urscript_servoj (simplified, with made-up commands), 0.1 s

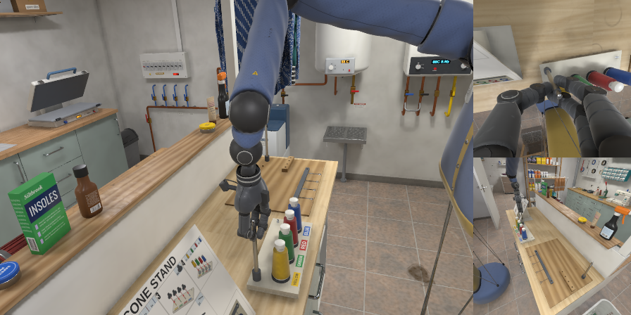R joints 110 1 -124 108 -62 9 -66, 625 85 1058, 3 -15 -99, -18 -97 15, 0, tips 0 -11 175, 15 12 178, -15 1 174. Torso joints 890. Base. Camera 375 784 1600, 35 -85 -39, -94 -35 -7
servoj([1.9121, 0.0093, -2.1628, 1.8935, -1.0744, 0.1600, -1.1526])
rq_move(255)
set_thumb([0.000, -0.011, 0.175])
set_index([0.015, 0.012, 0.178])
set_middle([-0.015, 0.001, 0.174])
set_torso([0.890])
set_base([0.000, 0.000, 0.0000])

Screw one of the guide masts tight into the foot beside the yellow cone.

servoj([1.8523, 0.0427, -2.1041, 1.8373, -1.1443, 0.2208, -0.7289])
set_thumb([0.000, 0.003, 0.169])
set_index([0.015, -0.009, 0.169])
set_middle([-0.015, -0.004, 0.171])
set_base([0.000, 0.000, 0.0006])
